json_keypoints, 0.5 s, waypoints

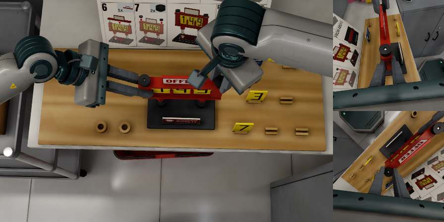R 587 -101 209, 0 0 -100, 79 62 0, 23. L 587 59 145, 0 -74 -67, -100 0 1, 15. Base. Camera 314 -18 1040, 24 3 -97, 3 -100 -3
{"right": {"points": [586.4, -101.6, 329.2, 569.8, -114.6, 209.1, 603.9, -87.9, 209.3]}, "left": {"points": [587.1, 147.7, 225.7, 569.5, 58.5, 145.5, 604.7, 58.6, 145.4]}, "base": [0.0, 0.0, 0.000]}

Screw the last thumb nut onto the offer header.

{"right": {"points": [586.8, -102.1, 327.3, 577.9, -97.3, 207.3, 595.8, -106.3, 207.3]}, "left": {"points": [586.9, 148.1, 225.5, 576.8, 59.3, 144.8, 596.9, 59.3, 144.8]}, "base": [-0.1, -0.1, 0.000]}
